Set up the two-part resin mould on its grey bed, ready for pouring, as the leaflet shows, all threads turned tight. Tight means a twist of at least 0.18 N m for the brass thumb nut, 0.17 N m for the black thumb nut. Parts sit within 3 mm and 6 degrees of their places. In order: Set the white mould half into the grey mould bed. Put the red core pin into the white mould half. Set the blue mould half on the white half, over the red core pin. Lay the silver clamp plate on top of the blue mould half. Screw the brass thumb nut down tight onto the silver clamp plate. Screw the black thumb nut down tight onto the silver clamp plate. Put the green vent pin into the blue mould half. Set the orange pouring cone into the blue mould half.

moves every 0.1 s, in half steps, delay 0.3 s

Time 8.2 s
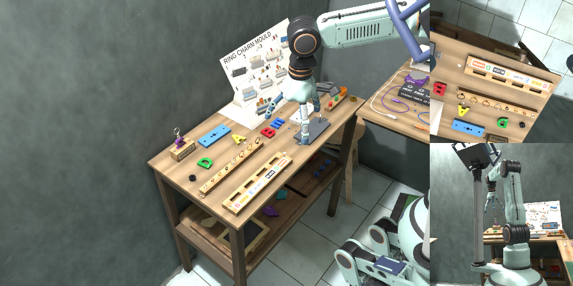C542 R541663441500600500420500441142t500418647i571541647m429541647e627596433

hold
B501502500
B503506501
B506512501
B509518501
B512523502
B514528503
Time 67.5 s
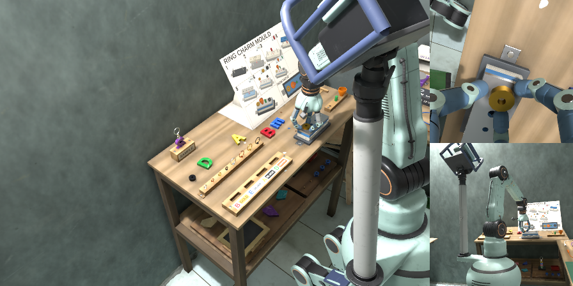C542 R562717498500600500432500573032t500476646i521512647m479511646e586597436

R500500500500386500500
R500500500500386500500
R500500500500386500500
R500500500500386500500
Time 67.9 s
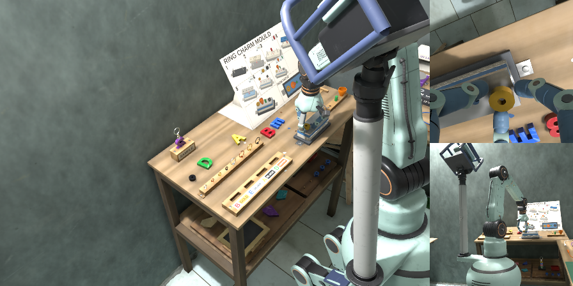C542 R562717497500600500400500496032t500476646i521512647m479511646e586597436

R500500500500386498500
R500500500500388498500
R500500500500386500500
R500500500500394500500
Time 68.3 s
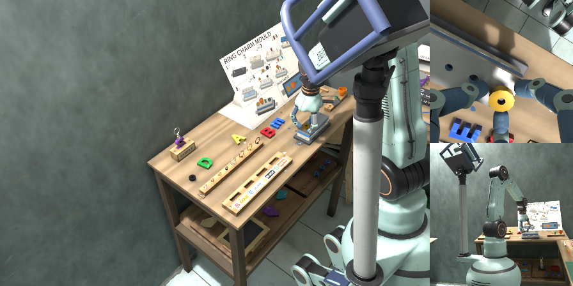C542 R562717498500600500437500422032t500476646i521512647m479511646e586597436

R500500500500434500500
R500500500500478500500
hold
hold
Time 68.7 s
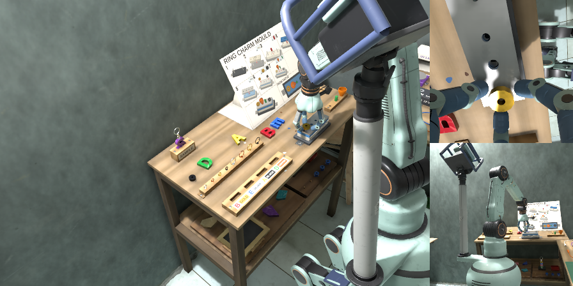C542 R562717498500600500511500401032t500476646i521512647m479511646e586597436

Rt500504501i495497500m503498501
R500500500500506500500
R500500500500514500500t500504500m504498500
R500500500500526500500i498499499m502499499
R500500500500546500500t500505498i493496497m507497497
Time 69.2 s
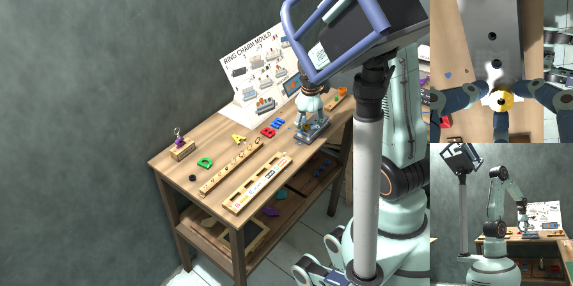C542 R562717498500600500515500401029t500477647i519511647m480511647e586597436

R500502500500566502500t500509496i488494494m511493494
R500502500500588502500t500511495i485493492m513491493
R500500500500604500500
R500500500500612500500
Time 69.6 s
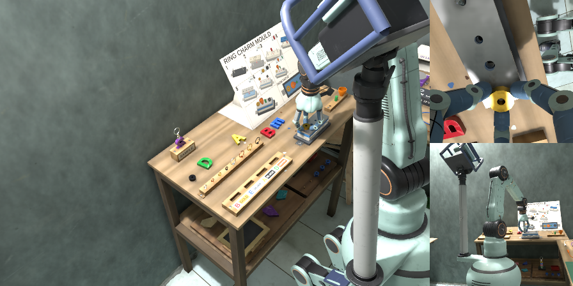C542 R562717498500600500487500401024t500480647i517509647m483511646e586597436

R500498500500612500500i487493493
R500498502500610500500
R500500502500610500500
R500500502500612500500
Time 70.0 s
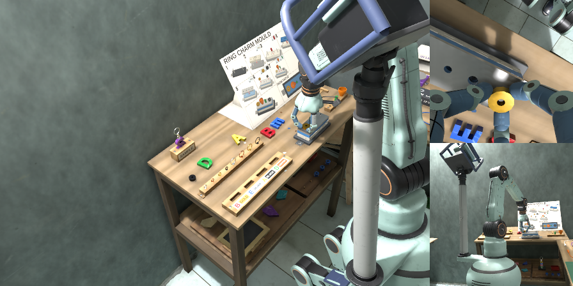C542 R562717497500600500421500439022t500481646i516509646m483510646e586597436

R500500500500614500500
R500498500500612500500
R500498502500612500500
R500500502500610502500
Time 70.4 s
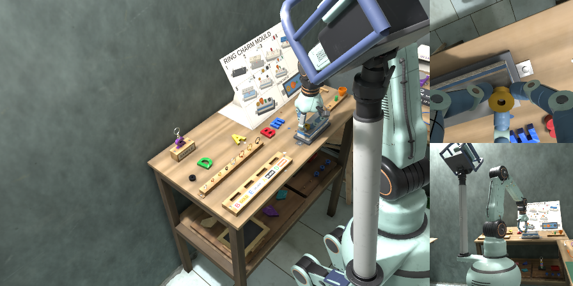C542 R562717497500600500401500517022t500481646i516509646m483510646e586597436

R502500500500614502500
R502500500500612500500i486495493m511491494
R500500500500610500500
R500500500500610500500
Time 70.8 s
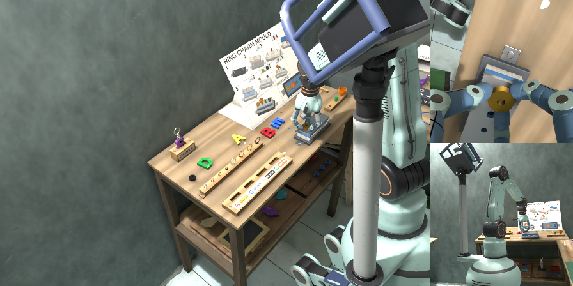C542 R562717498500600500448500585022t500481646i517509646m484510646e586597437

R502500500500612500500
R502498500500612500500
R502498500500614500500
R502500500500612500500
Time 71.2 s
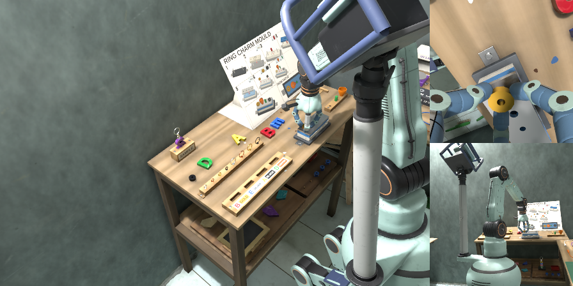C542 R562717498500600500528500596022t500481646i516509646m483509646e586597437

R502500500500612500500
R500498498500612500500
R500500498502612500500
R500500500502612500500
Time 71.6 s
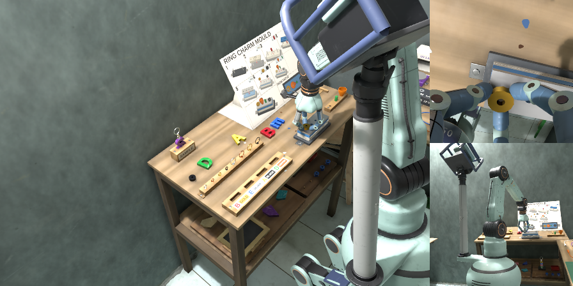C542 R562717498500600500591500542022t500481646i516509646m483509646e586597437

R500498500500612500500
R500500500500610502500
R500500498500604500500
R500498498500564500500
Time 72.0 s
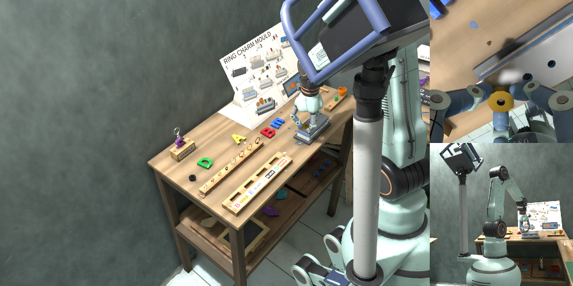C542 R562717498500600500592500460022t500481646i516509646m483509646e586597437

R500500500500522500500
hold
hold
R500498500500494500500t500507497i490495496m510494495
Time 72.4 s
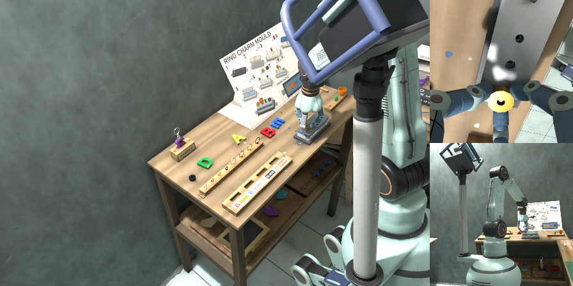C542 R562717498500600500553500415022t500481646i516510646m483509646e586597437

R500498500500484500500t500502499i497498499m503498499
R500500500500462500500t500499500i501500500m499501500
R500500500500440500500t500497500i503501500m498502500
R498500500500416500500t500497500m498502500
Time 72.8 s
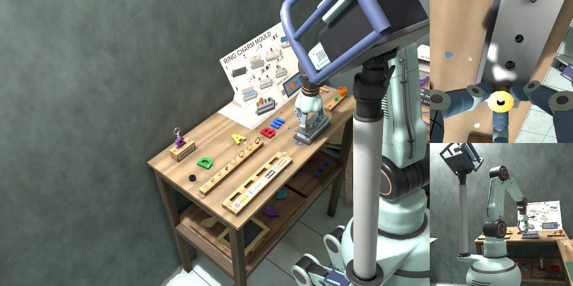C542 R562717498500600500555500417023t500481646i516510646m483509646e586597437

R500500500500396500500
R500500500500388500500
R500500500500388500500i501501500
R500500500500386500500i502501500m499501500
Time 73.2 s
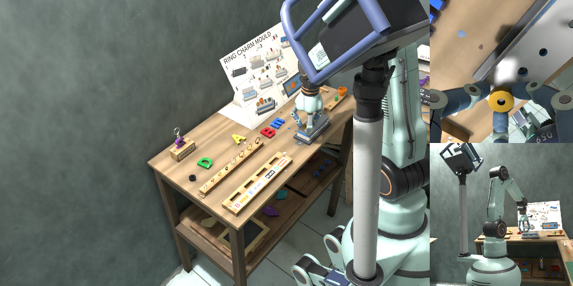C542 R562717498500600500590500456029t500477646i518511646m480511646e586597437

R500500500500386500500t500499500
R500500500500388500500
R500500500500386500500
R500500500500386500500i501500500
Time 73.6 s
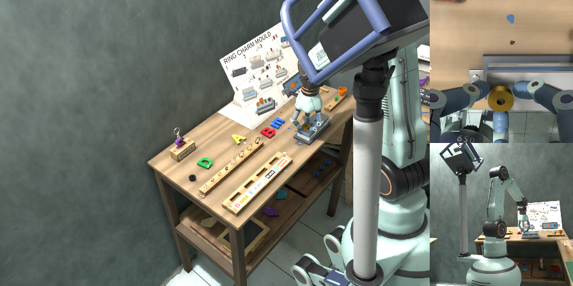C542 R562717498500600500592500538031t500477646i519512646m479511647e586597437

R500500500500386500500
R500500500500386500500
R500500500500386500500
R500500500500386500500
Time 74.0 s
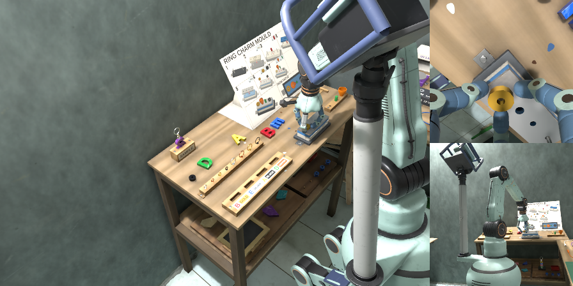C542 R562717498500600500531500595032t500476646i521512646m479512647e586597437

R500500500500388500500
R500500500500388498500
R500500500500386498500
R500500500500386500500
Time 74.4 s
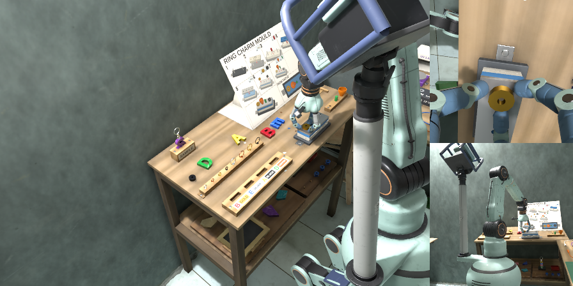C542 R562717498500600500449500586033t500476646i521512646m479512647e586597437

R500500500500386500500
R500500500500386500500
R500500500500388500500
R500500500500388500500
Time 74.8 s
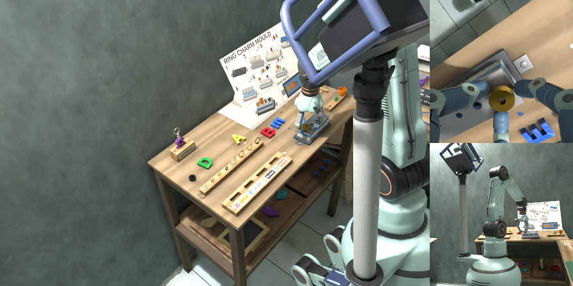C542 R562717498500600500401500517033t500476646i521512646m479512647e586597437

R500500500500386500500
R500500500500384500500
R500500500500386500500
R500500500502388500500
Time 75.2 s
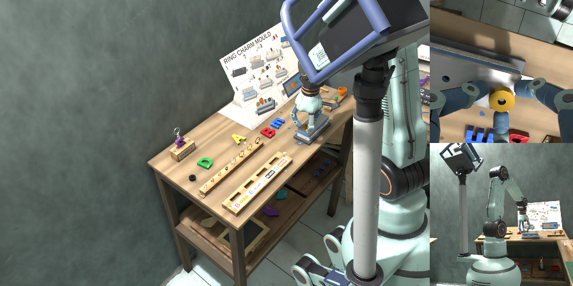C542 R562717498500600500422500437033t500476646i521512646m479512647e586597437

R500500500502396500500
R500500498500432498500
R500500500
hold
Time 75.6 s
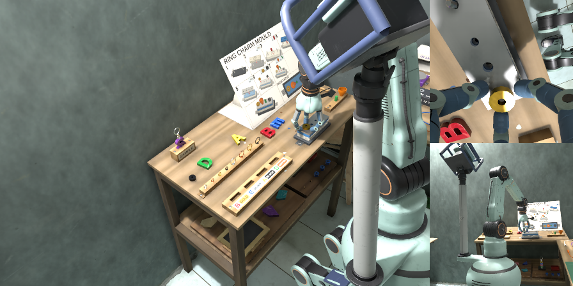C542 R562717498499600500496500400033t500476646i521512646m479512647e586597437

hold
R500500500500502502500t500504500i496498500m504498500
R500500500500506502500
R500500500500514500500m504498500
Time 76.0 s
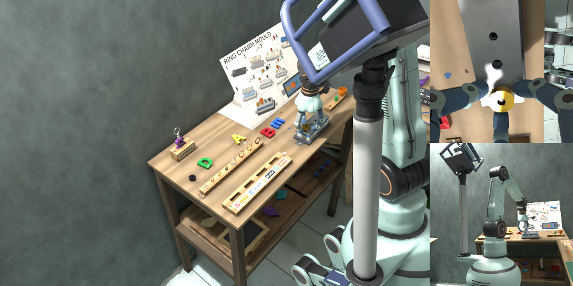C542 R562717498500600500516500401033t500476646i521512646m479512647e586597437

R500500500500526500500t500504500i496498500m504498500
R500500500500546500500t500502499i497498498m504498498
R500500500500568500500t500506498i492496496m508494496
R500500500500588500500t500509496i487493493m513491493
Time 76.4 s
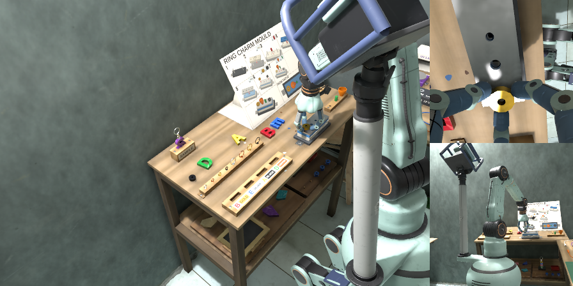C542 R562717498500600500508500400026t500479646i518510647m482511647e586597437

R500500500500604500500t500510496
R500500500500608500500t500509496m512492493
R500500500500612500500
R500500500500612500500
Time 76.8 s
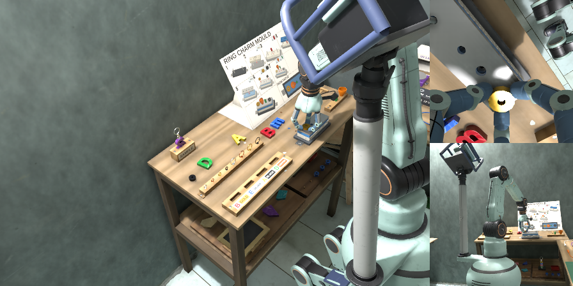C542 R562717498500600500454500411023t500481646i517509646m483510646e586597437

R500500500500612500500
R500498500500610500500
R500498500500612502500
R500500500500612502500
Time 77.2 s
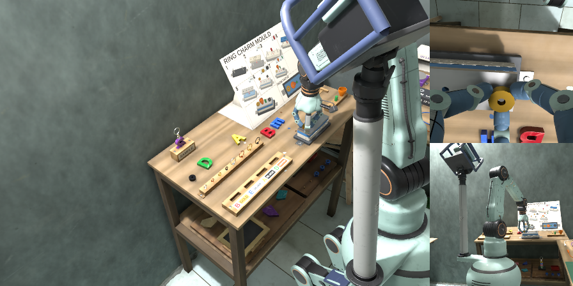C542 R562718498500600500403500476022t500481646i517509646m484510646e586597437

R500500500500612500500
R500500500500612500500
R500500500500612502500
R500498500500610502500
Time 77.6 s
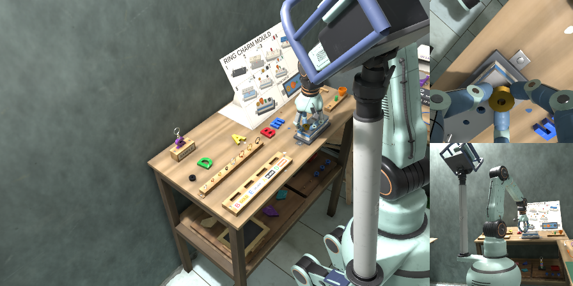C542 R562718498500600500417500556022t500481646i517509646m484510646e586597437

R500498500500612500500
R500500500500612500500i487495494m511492494
R500500500500610500500
R500498500500612500500
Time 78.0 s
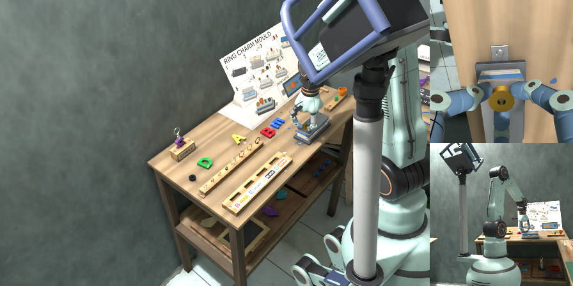C542 R562718498500600500487500599023t500481646i517509646m484510646e586597437

R500500500500612500500
R500500500500614500500
R500498500500612500500
R500500500502610500500
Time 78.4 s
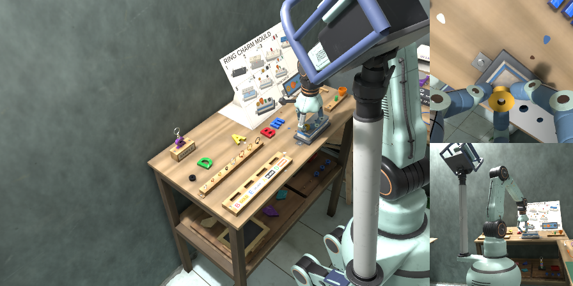C542 R562718498500600500565500576022t500481646i517510646m483509646e586597437

R500500500502612500500
R500498500500612500500
R500500500500612500500
R500500500500610500500
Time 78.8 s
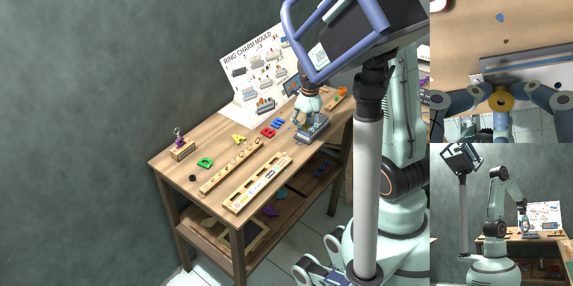C542 R562718498500600500600500501022t500481646i516510646m483509646e586597437

R500498500500602500500
R500500500500566500500
R500500500500524500500
hold
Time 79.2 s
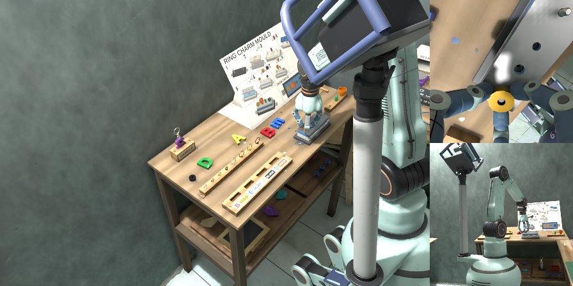C542 R562718498500600500568500427022t500481646i516510646m483509646e586597437

hold
R500498500500492500500t500507497i491495496m509494496
R500498500500482500500t500502499i497498499m503498499
R500500500500464500500t500499500i501500500m499501500
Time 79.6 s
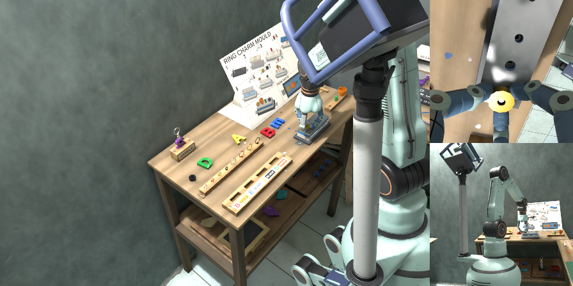C542 R562718498500600500552500415022t500481646i516510646m483509646e586597437

R500500500500442500500t500497500i503501500m498502500
R500500500500414500500
R500500500500396500500t500498500
R500500500500388500500
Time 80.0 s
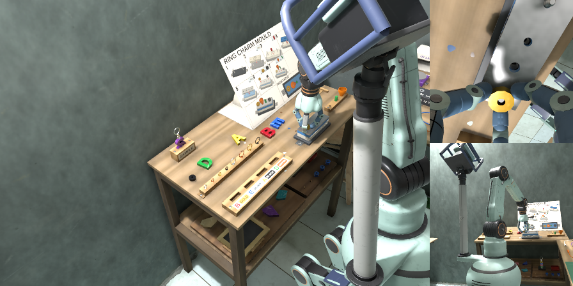C542 R562718498500600500569500427025t500480646i517511646m481510647e586597437

R500500500500388500500t500499500m499501500
R500500500500388500500t500499500i501501500
R500500500500386500500
R500500500500386500500t500499500i502501500m499501500
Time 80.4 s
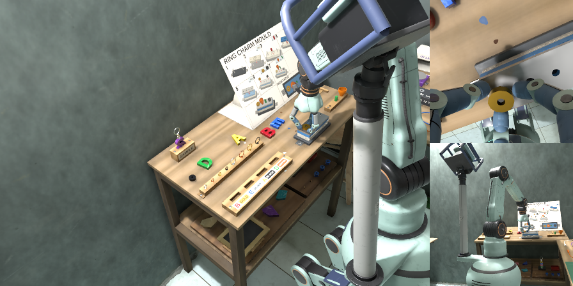C542 R562718498500600500600500497029t500477646i519511646m480511646e586597437

R500500500500388500500
R500500500500388500500i501500501
R500500500500386500500
R500500500500388500500
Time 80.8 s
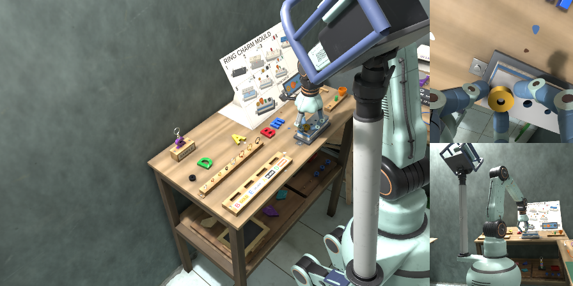C542 R562718498500600500568500573032t500476646i520512646m479512647e586597437

R500500500500386500500
R500500500500386498500
R500500500500388498500
R500500500500388500500
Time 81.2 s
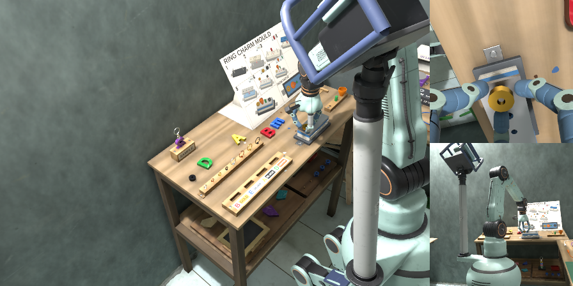C542 R562718498500600500489500599033t500476646i521512647m479512647e586597437

R500500500500388500500
R500500500500386500500
R500500500500386500500
R500500500500386498500
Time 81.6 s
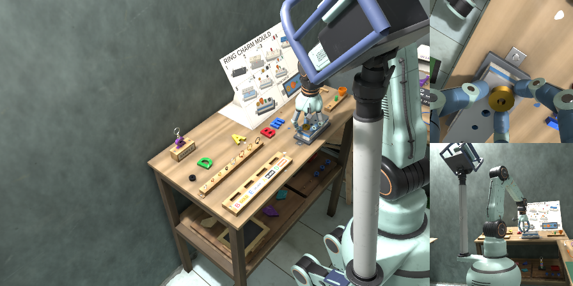C542 R562718498500600500417500556033t500476646i521512647m479512647e586597437

R500500500500388498500
R500500500500386500500
R500500500500388500500
R500500500500386500500
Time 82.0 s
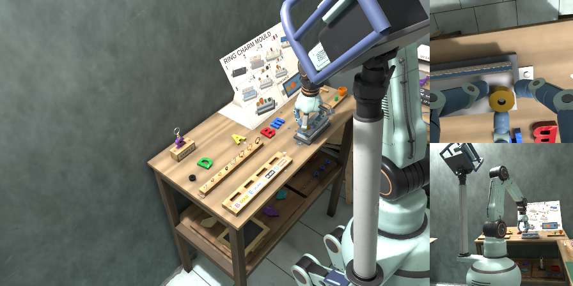C542 R562718498500600500403500474033t500476646i521512647m479512647e586597437

R500500500500386500500
R500500500500386500500
R500500500500394500500
R500500500500434500500
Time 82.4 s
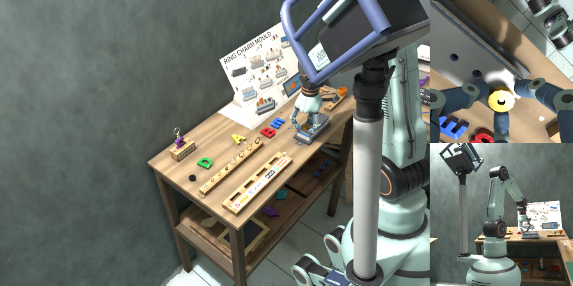C542 R562718498500600500456500410033t500476646i521512647m479512647e586597437

R500500500500476500500
hold
hold
R500500500500502500500t500504501i495497500m504498500
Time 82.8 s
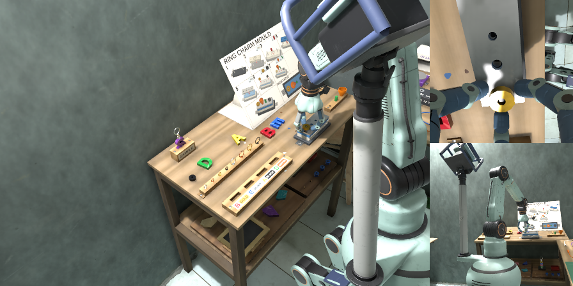C542 R562718498500600500516500401033t500476646i521512647m479512647e586597437

R500500500500506500500
R500500500500514500500t500504500m504497500
R500500500500526500500m502499500
R500500500500546500500t500504498i494497497m504497498
R500500500500566500500t500507497i490495495m508495496
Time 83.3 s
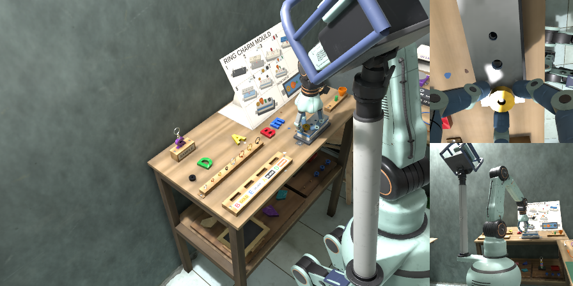C542 R562718498500600500515500401027t500479647i518511647m481511647e586597437

R500500500500588500500t500508497i489495494m509494495
R500500500500604500500
R500500500500612500500i489495495m509494495
R500498500500612500500t500508496i488495494m510493494
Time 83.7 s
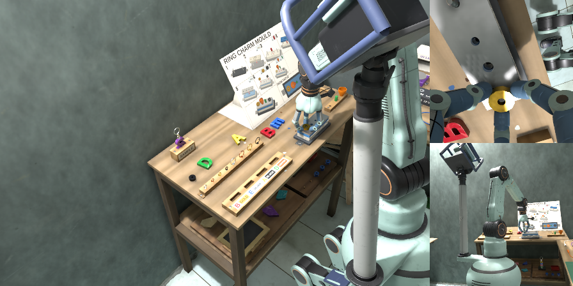C542 R562718498500600500481500402024t500480646i517509647m483511646e586597437

R500498500500612500500t500509496i487494494m511492494
R500500500500612500500t500510495i486493493m512492493
R500498500500612500500m512492494
R500498500500612500500
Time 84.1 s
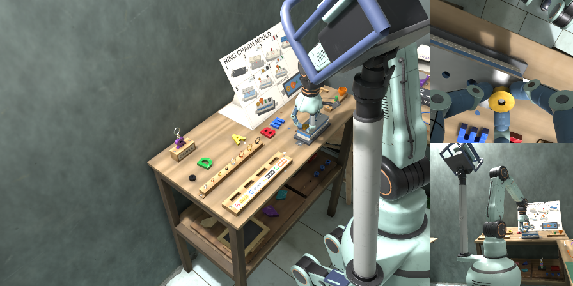C542 R562718498500600500416500446023t500481646i517509646m483510646e586597437

R500498500500612500500t500509496
R500498500500612500500
R500498500500614502500
R500498500500612502500
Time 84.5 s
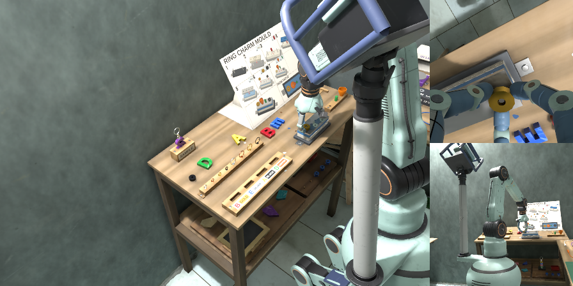C542 R562718497500600500404500528022t500481646i517509646m483510646e586597437

R500498502500612500500
R500498502500612500500
R500498500500612500500
R502498500500612500500
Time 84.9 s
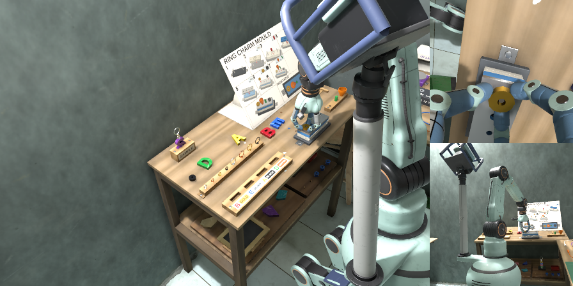C542 R562718497500600500457500590022t500481646i517509646m483510646e586597437

R502498500500612500500
R500498500500614500500
R500498500500612500500
R500498500502610500500
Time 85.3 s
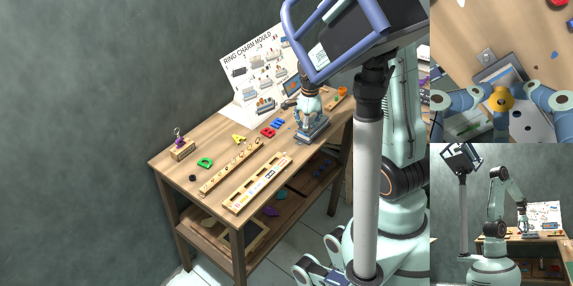C542 R562718498500600500538500592022t500481646i517509646m483510646e586597437

R500498500502612500500
R500498500500614500500
R500498500500612502500
R500498500500614500500
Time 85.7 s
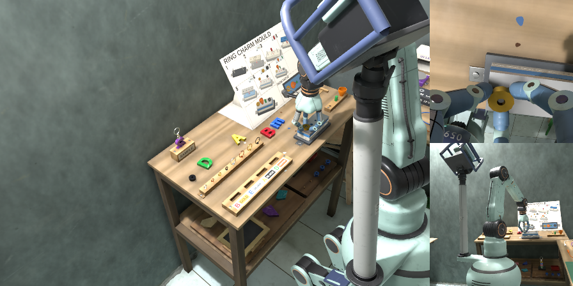C542 R562718498500600500595500532022t500481646i516509646m483510646e586597437

R500498500500612500500
R500498500500602500500
R500498500500566500500
hold
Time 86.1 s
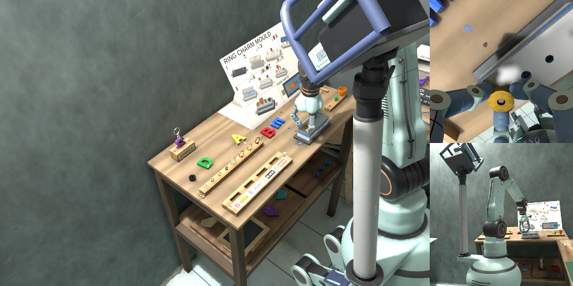C542 R562718498500600500586500449022t500481646i516509646m483510646e586597437

Rt500506498i490497496m508495496
R500498500500500500500
Rt500505498i493498497m506496497
R500500500500494500500t500502499i497499499m502498499
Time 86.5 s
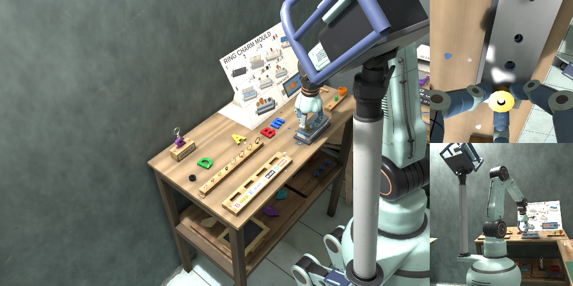C542 R562718498500600500552500414022t500481646i516509646m483510646e586597437

R500500500500484500500t500499500i501500500m499500500
R500498500500464500500t500497500i503501500m498501500
R500500500500440500500t500497500m498502500
R500500498500414500500
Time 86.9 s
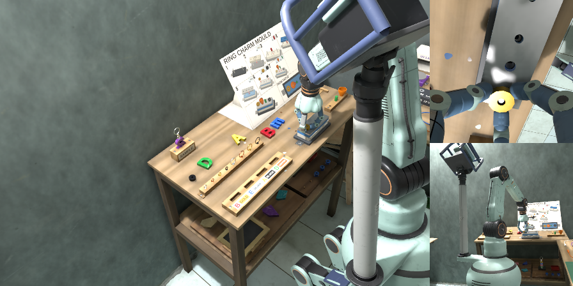C542 R562718498500600500553500415024t500481646i516510646m482510646e586597437

R500500498500398500500
R500500500500390500500i502501500
R500500500500388500500t500499500
R500500500500386500500
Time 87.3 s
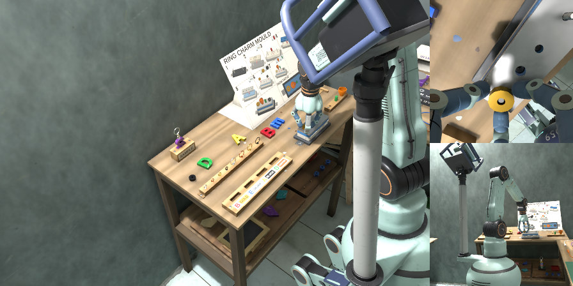C542 R562718498500600500584500446029t500477646i519511646m480511646e586597437

R500500500500384500500m499500500
R500500500500384500500
R500500500500386500500
R500500500500386500500
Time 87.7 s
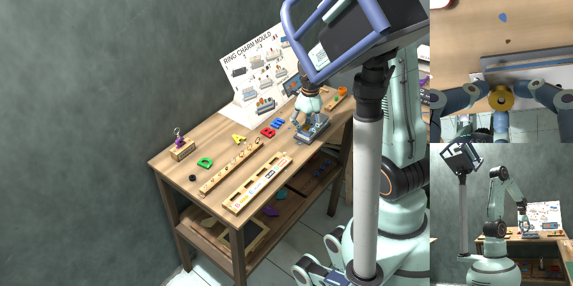C542 R562718497500600500596500526031t500476646i521512646m480512646e586597437

R500500500500386500500
R500500502500386500500
R500500502500388498500
R500500500500386498500
